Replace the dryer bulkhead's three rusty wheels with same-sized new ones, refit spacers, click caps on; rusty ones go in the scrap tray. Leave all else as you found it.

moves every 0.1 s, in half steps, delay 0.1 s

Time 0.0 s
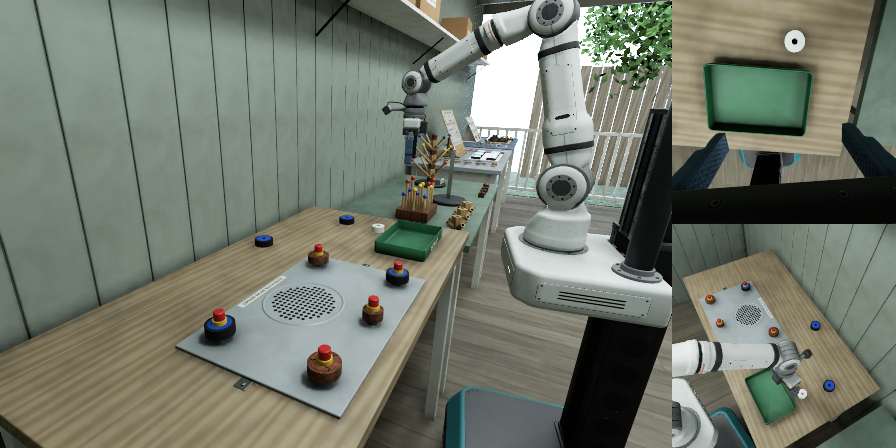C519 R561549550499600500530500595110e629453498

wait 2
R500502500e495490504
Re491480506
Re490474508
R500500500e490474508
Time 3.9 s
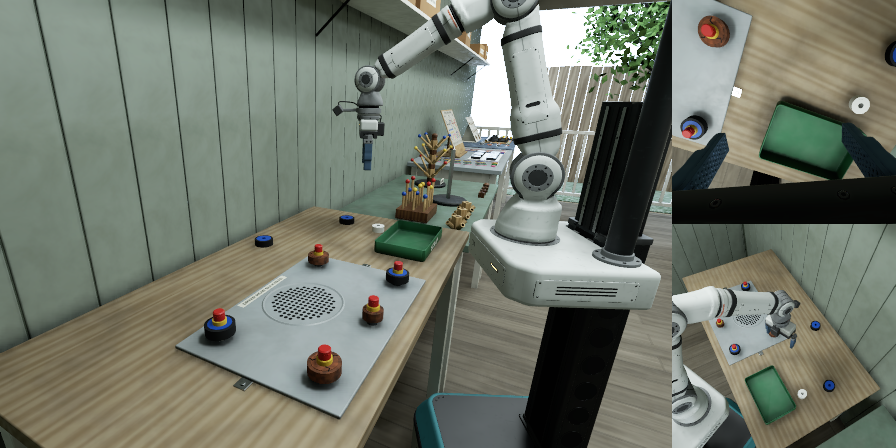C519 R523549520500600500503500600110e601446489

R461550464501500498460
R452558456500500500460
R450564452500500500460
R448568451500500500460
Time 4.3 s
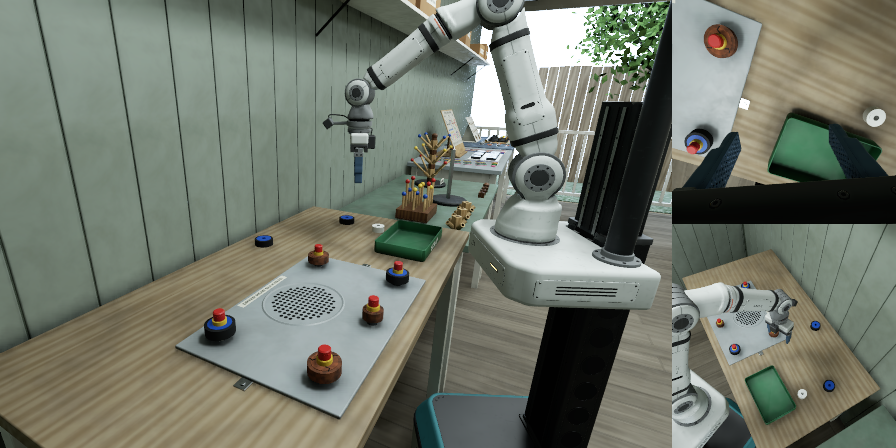C519 R516559513500600500503500600081e591449489

R447570453499500502462
R448572451
R448570451
R448570451
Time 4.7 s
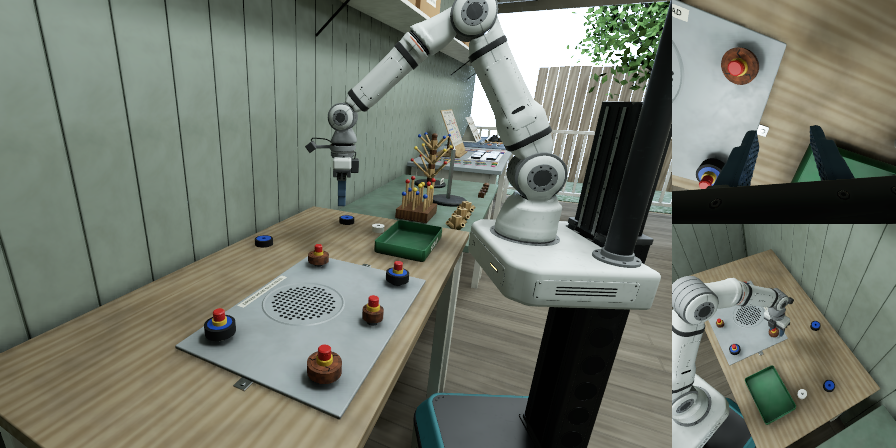C519 R505574502500600500503500600045e576456488

R448566451
R452560453
R461550461
R470540472
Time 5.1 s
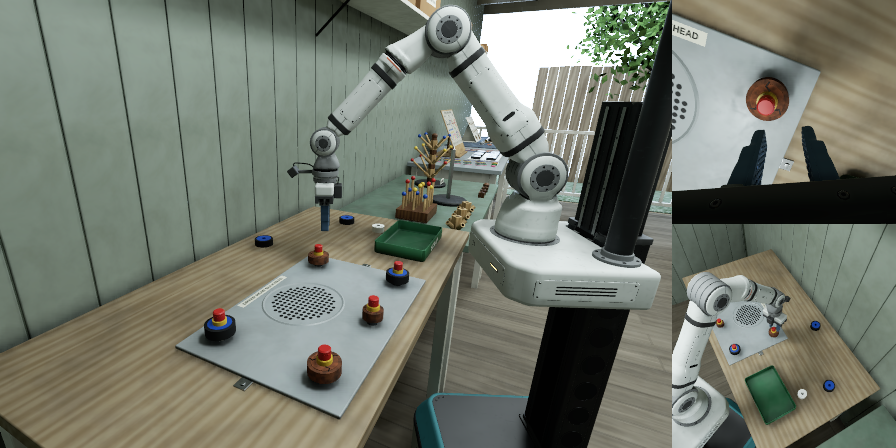C519 R494589491500600500503500600034e562466485

R485522486
hold
hold
hold
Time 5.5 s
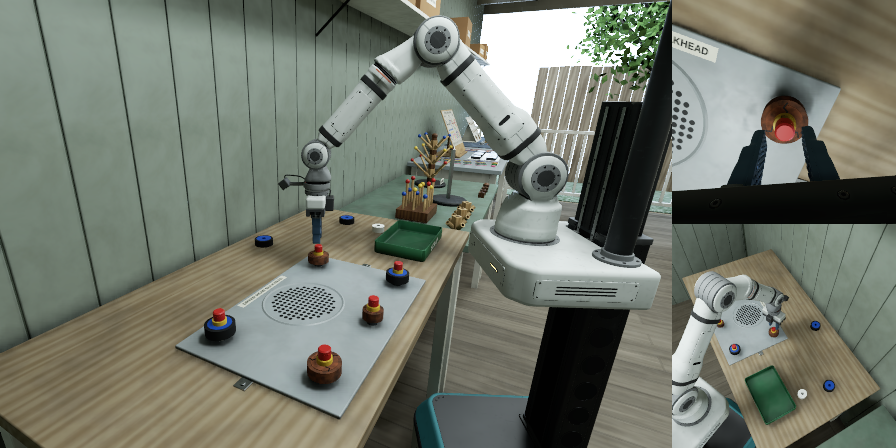C519 R490595487500600500503500600034e557470483

R500522500
R502540501
R504536500
R504520500500498500500
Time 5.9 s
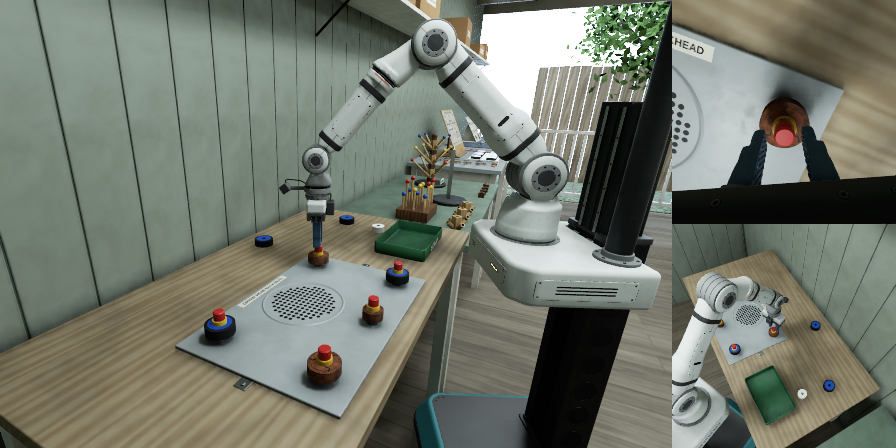C519 R490599487500600500503500600034e555472483

R503508499
hold
R500500500
R502500501502500501475
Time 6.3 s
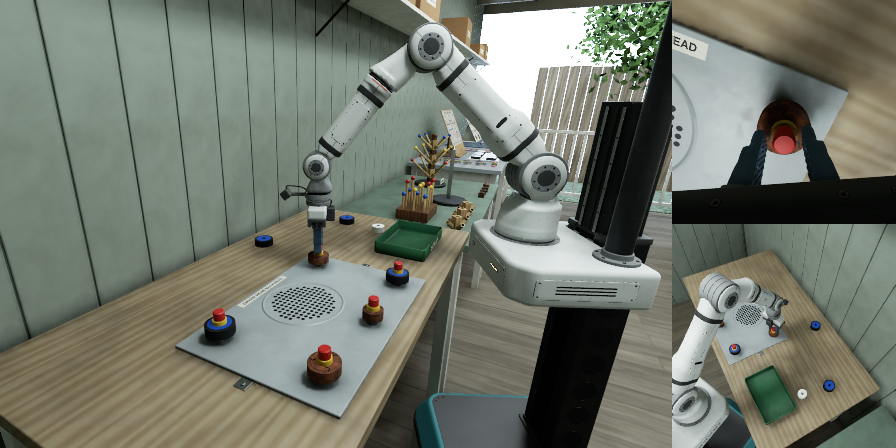C519 R491602487500600500502500600034e554474483

hold
R500500500500500500500
hold
hold
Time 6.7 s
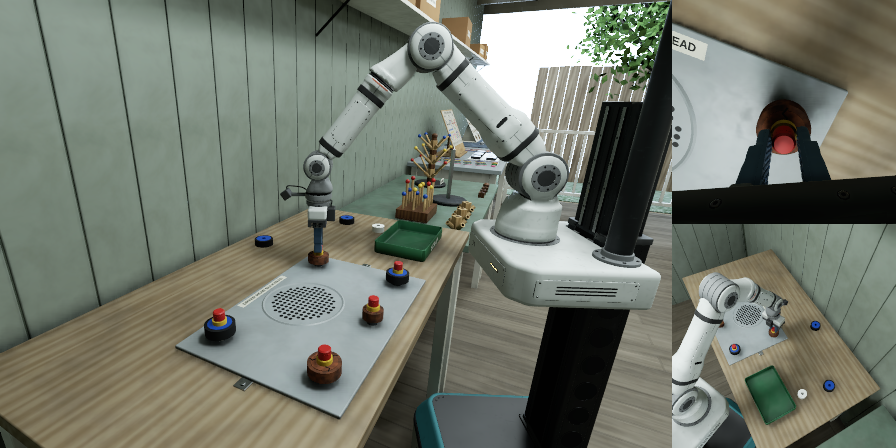C519 R491602487500600500502500600022e554474483

hold
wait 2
R500490500
R500482500
R500472500
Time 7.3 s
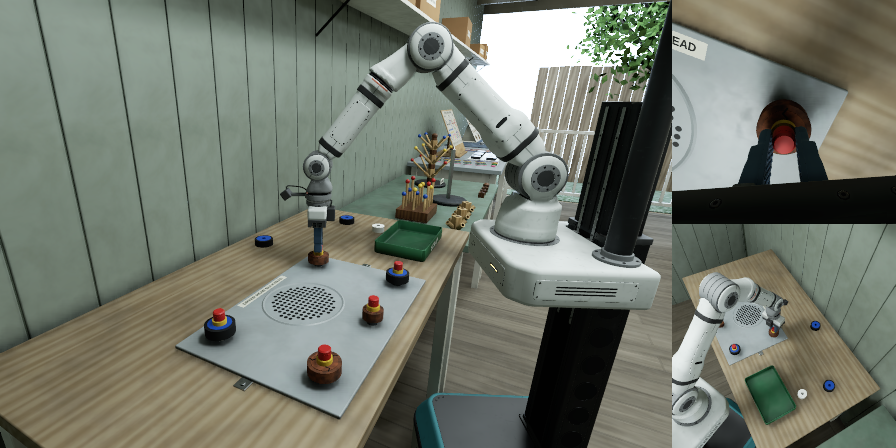C519 R491602487500600500502500600021e554473483

R500462500
R500480500
R500496500
hold
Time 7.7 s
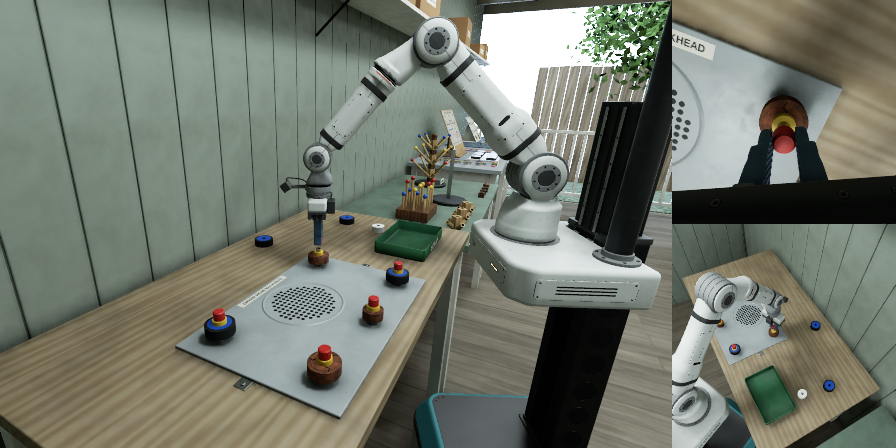C519 R491597487500600500502500600021e556471483

hold
R514490497
R528486494
R544502490
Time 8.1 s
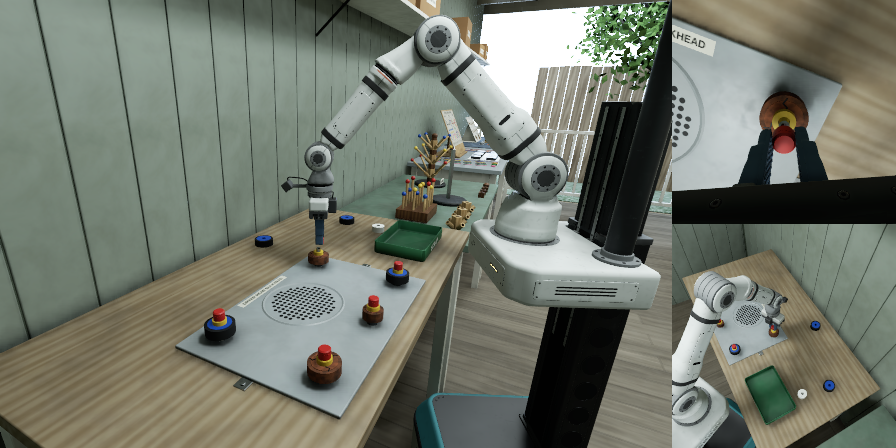C519 R493595487500600500502500600021e557470483

R552530488
R545560488
R533578492
R518568497
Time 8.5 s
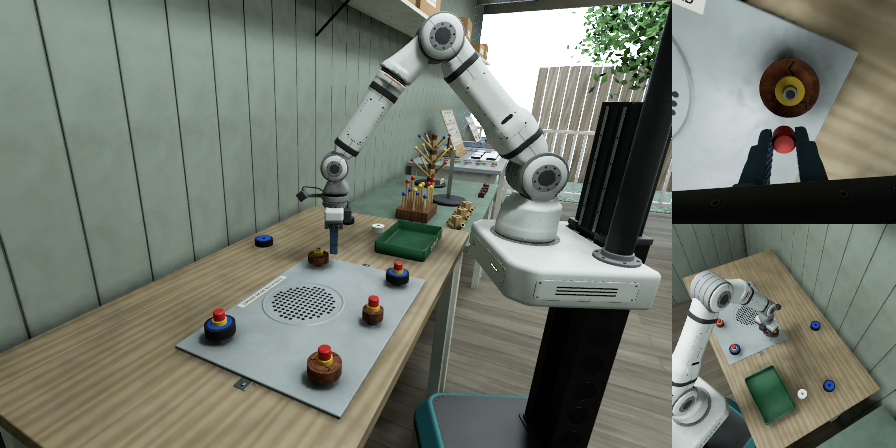C519 R502604485500600500502500600021e559469482

R506544499
R500520500
R500508500500502500513
hold
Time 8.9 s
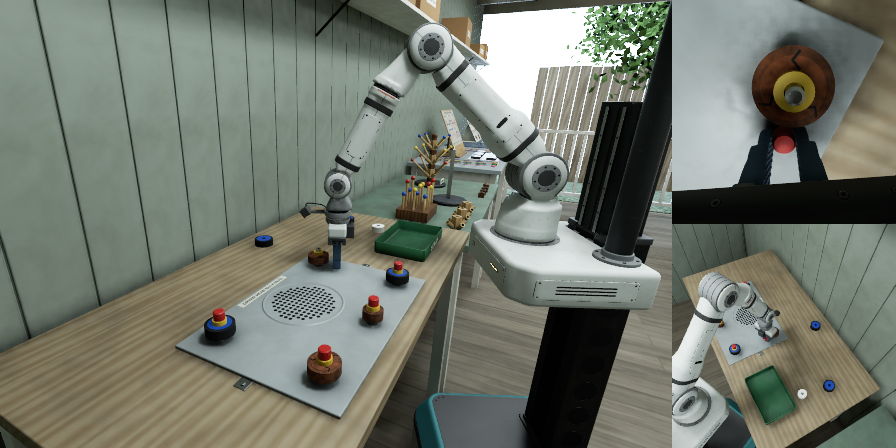C519 R504612484500600500502500600021e553474482

R500502500500500500500
hold
hold
hold
hold
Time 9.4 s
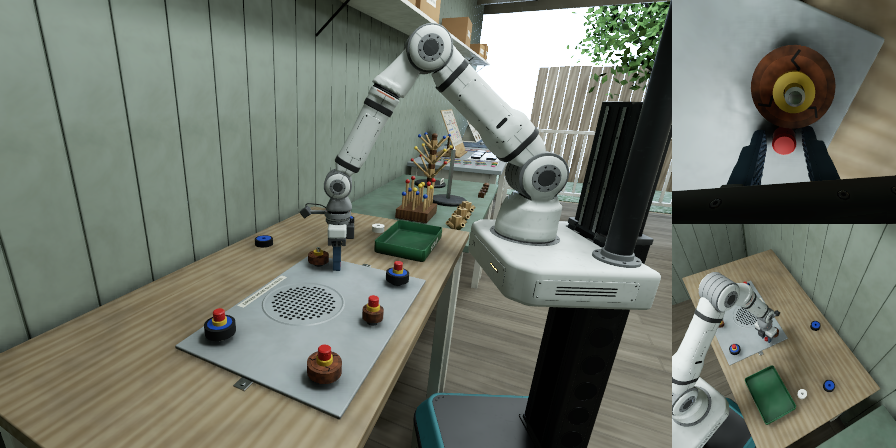C519 R504613484500600500503500600034e553474482

R500476500500500500505
R499454502
R489444503
R475446506
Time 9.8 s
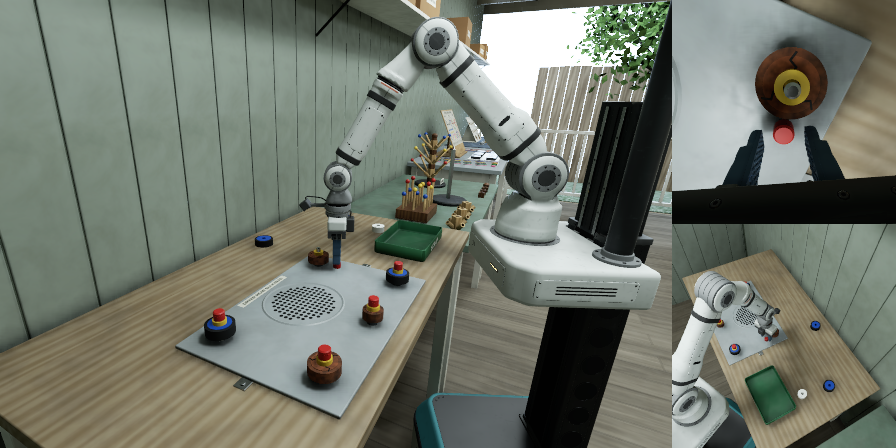C519 R504606485500600500503500600039e556471482

R458460511
R449478513
R453506511
R465526506
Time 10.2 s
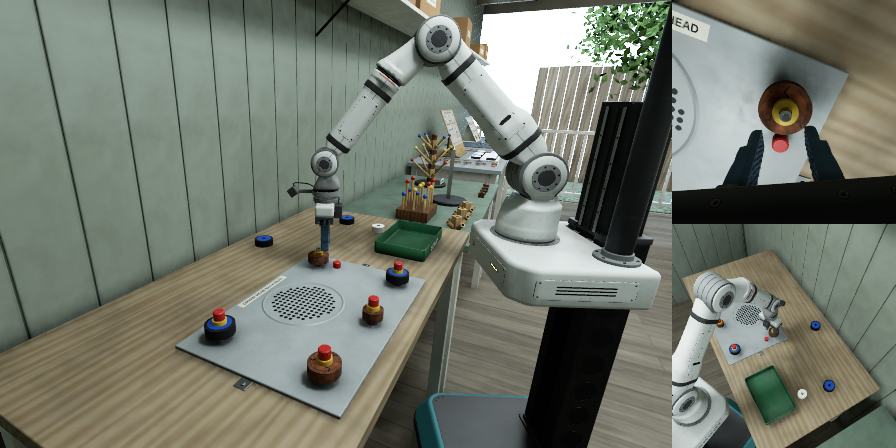C519 R494599487500600500503500600039e557470483

R482526503
R494516501
hold
hold
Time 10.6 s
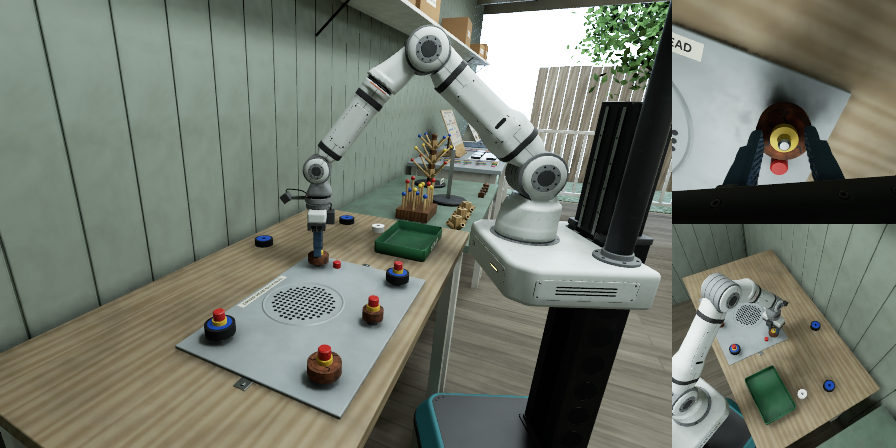C519 R491604487500600500503500600039e552475483

R500500500
R500500500500500500474
hold
hold
hold
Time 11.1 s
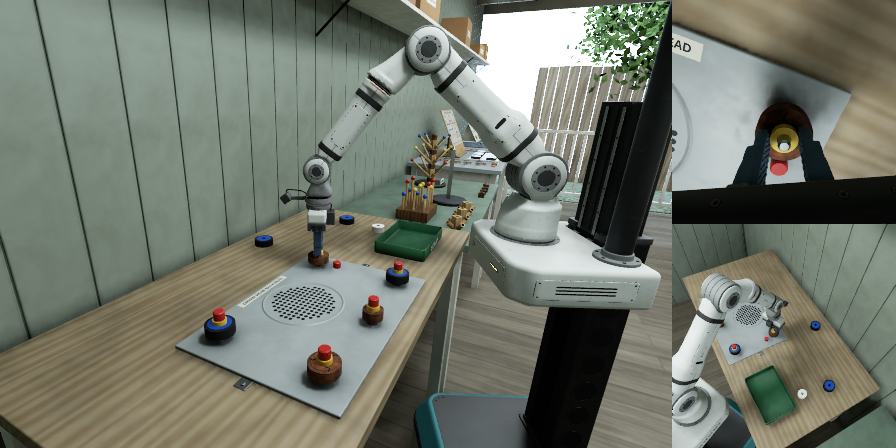C519 R491604487500600500503500600027e552475483

hold
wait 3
R500476500
R499454497
R493454489
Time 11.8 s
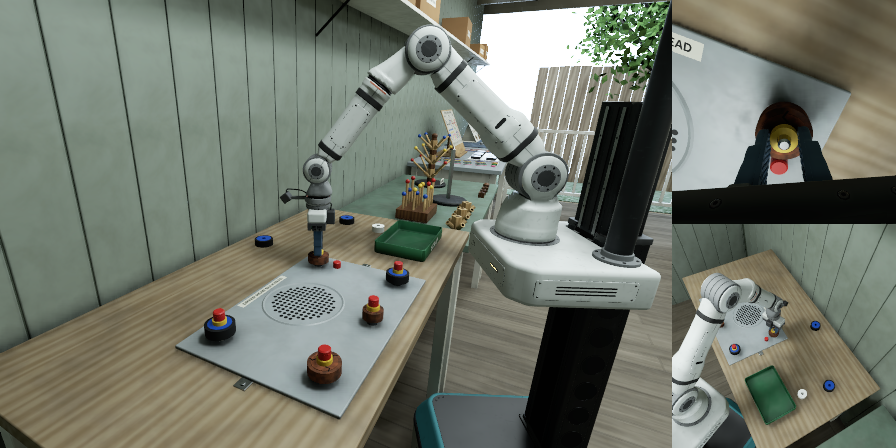C519 R491603487500600500502500600026e553474483

R485470479
R472490466
R466508457
R462528452
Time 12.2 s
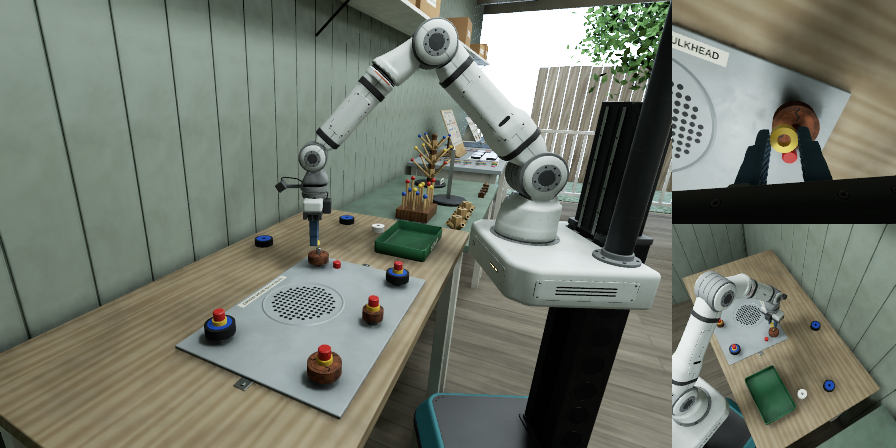C519 R487596483500600500503500600026e555472481

R462544452
R468554461
R478554472
R488546485
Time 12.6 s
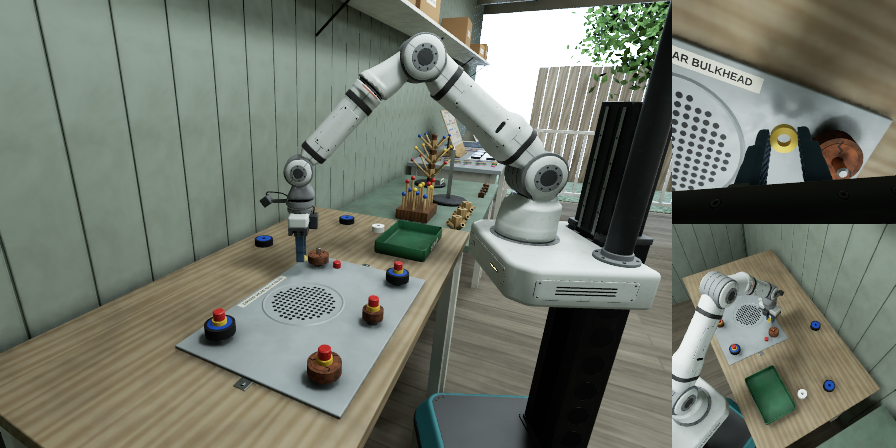C519 R480604473501600500502500600026e547481475

R498536496
R500520500
R502508501500500500513
R500502500
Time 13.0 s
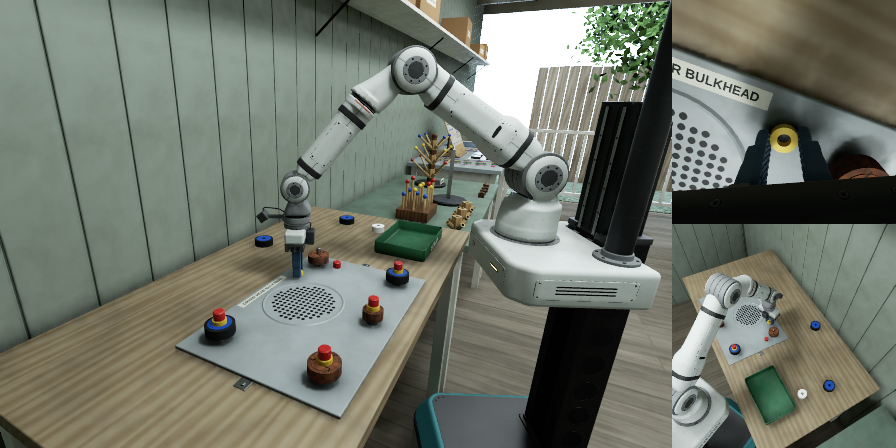C519 R478612471500600500502500600026e543486474

hold
hold
hold
hold
R502474501500500500531
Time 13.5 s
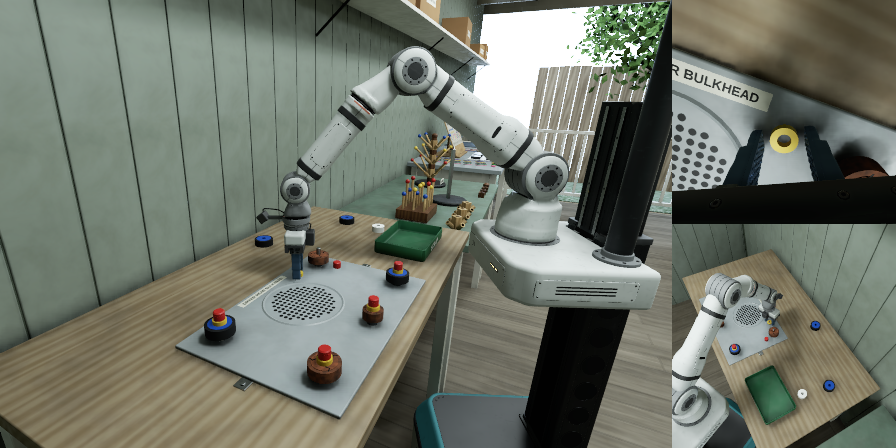C519 R478613471500600500502500600039e543487474

R503448502
R514430516
R526428533
R542448553
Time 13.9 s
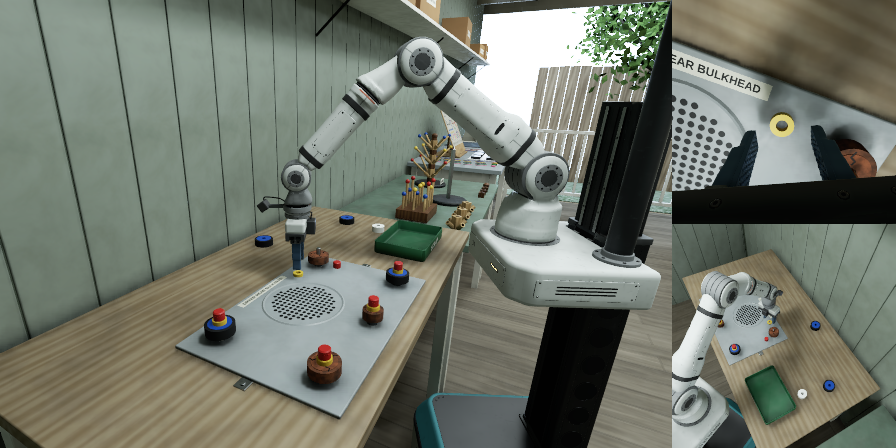C519 R479603472500600500502500600056e548481475

R552474564
R546508558
R533534542
R515550521
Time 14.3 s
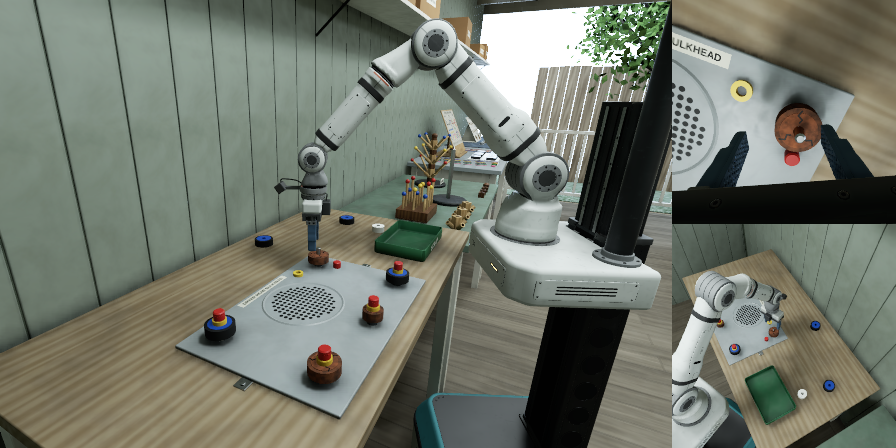C519 R489597485500600500502500600070e555472482

R505552508
R500540500
R500522500
R500508500
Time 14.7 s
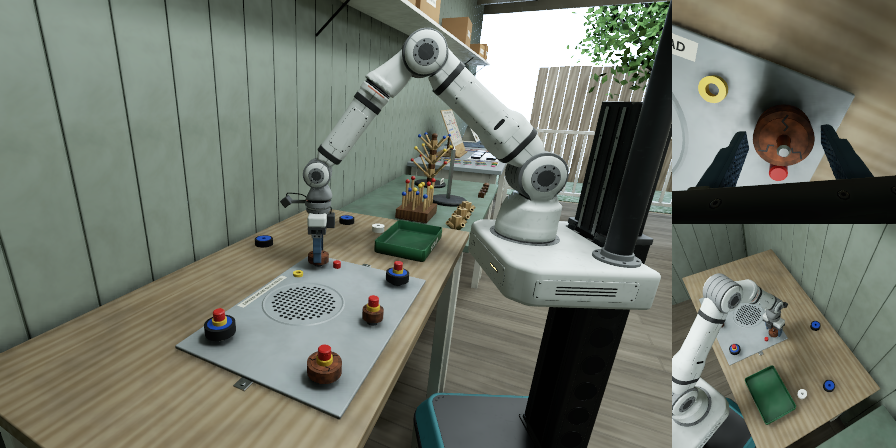C519 R491607487500600500502500600070e551477483

hold
hold
R500500500500500500474
hold
hold
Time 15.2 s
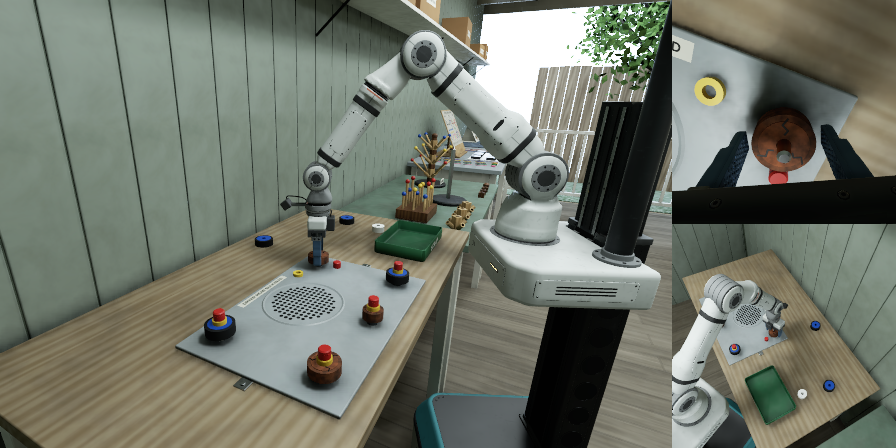C519 R491609487500600500502500600070e550477483

hold
hold
hold
hold
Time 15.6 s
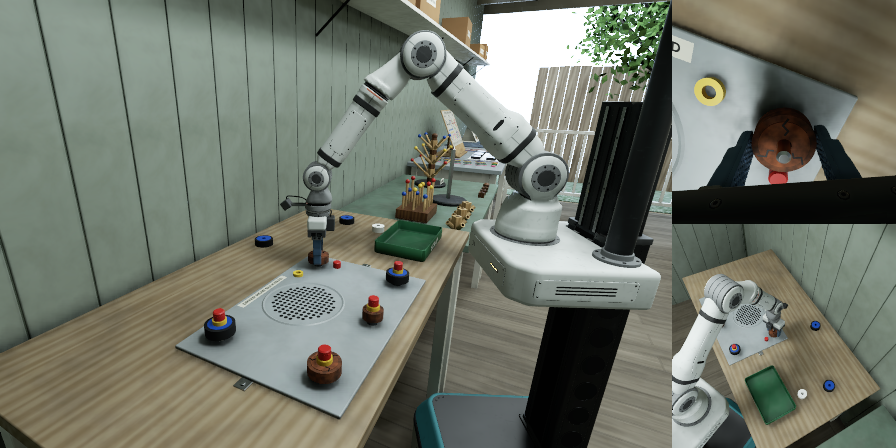C519 R491609488500600500502500600057e550478483

hold
R501476498
R501452498
R500442500
R505446503
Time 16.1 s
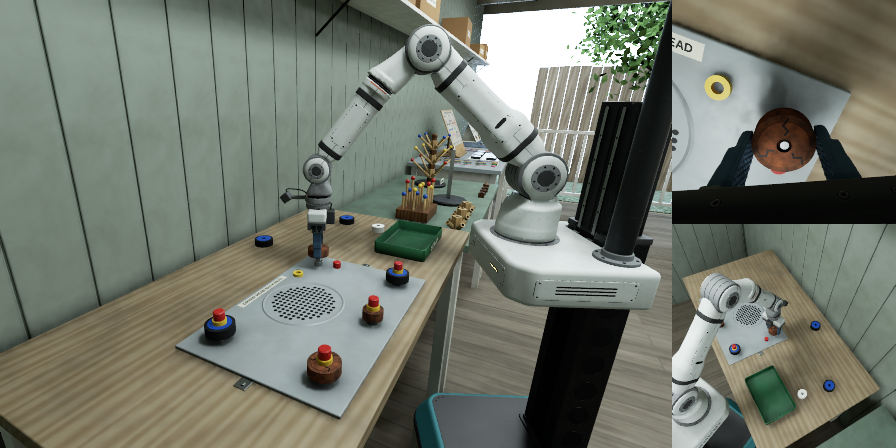C519 R491602487500600500502500600057e553475483

R520458510
R540472518
R565484529
R583494538
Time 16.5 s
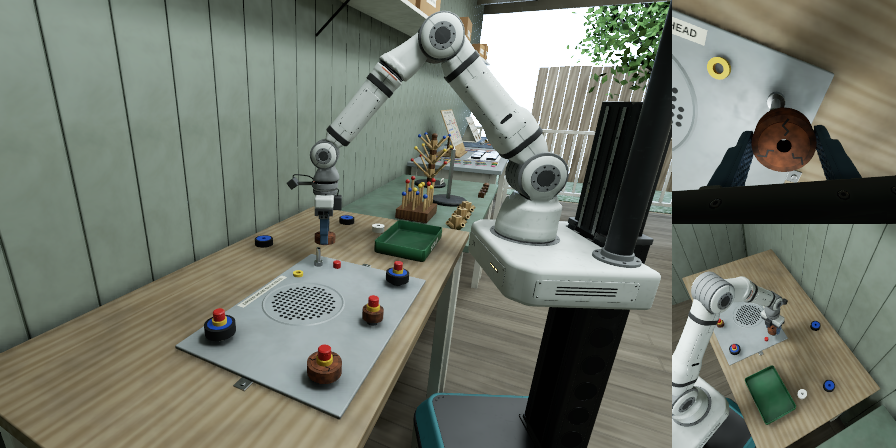C519 R497594490500600500502500600057e560468484

R590500540
R592504541
R590508540
R590510540
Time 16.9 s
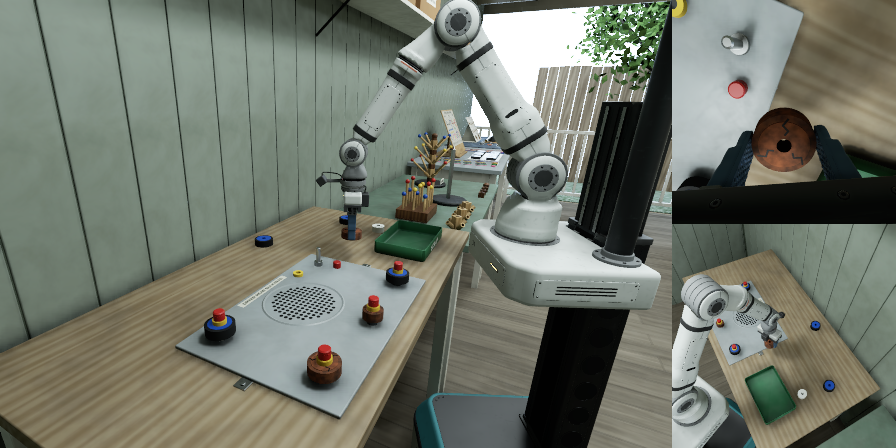C519 R516595499500600500503500600057e569461488

R590512540
R590512540
R590512540
R590512540500500500500
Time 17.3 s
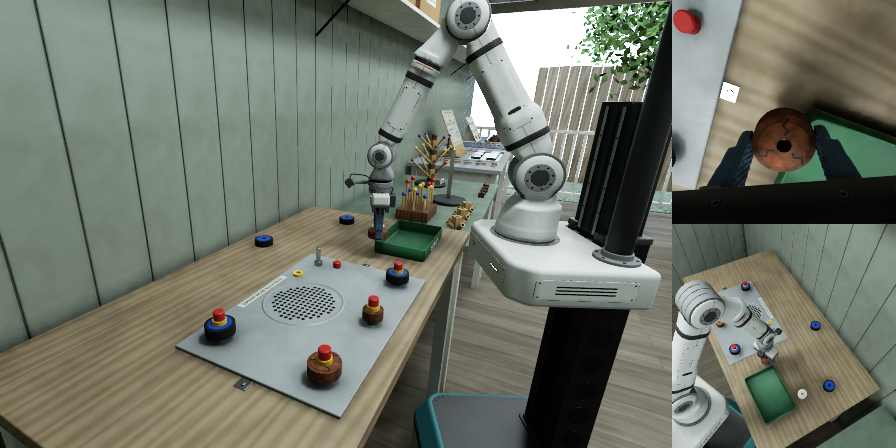C519 R536597508500600500503500600057e577457493

R590514540
R586512540
R570510532
R550508522
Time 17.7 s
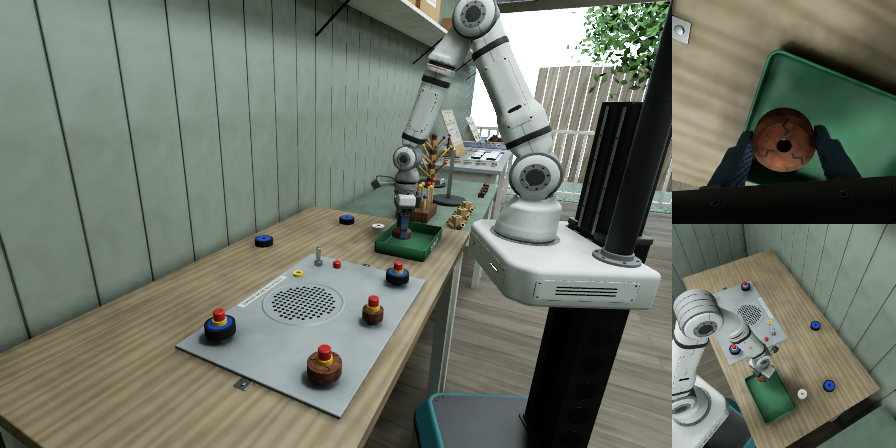C519 R555600517499600500502500600057e584454500

R526504512
hold
hold
hold
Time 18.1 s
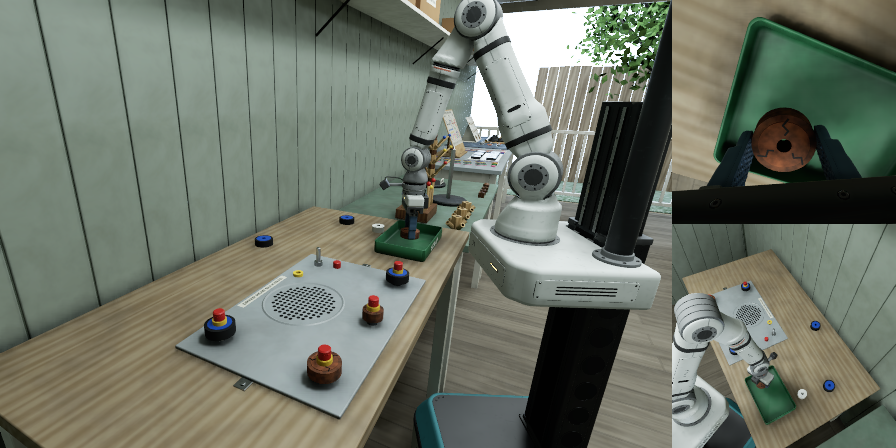C519 R560601519500600500503500600057e587454503

R502512501
R501528503
R501536503
R502538504
